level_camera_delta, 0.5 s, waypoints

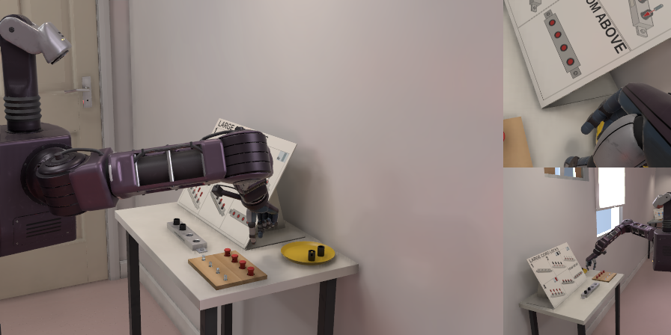R 25 522 1325, -1 100 -1, 41 1 91, 16, tips 13 19 105, 13 59 106, 5 36 62, -8 34 56, -18 33 50. Base. Camera 583, 1 25 97, 100 -2 0

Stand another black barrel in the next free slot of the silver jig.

R620506493501470499501t500500500i500500500m500501500r500500500l500500500 B500500500
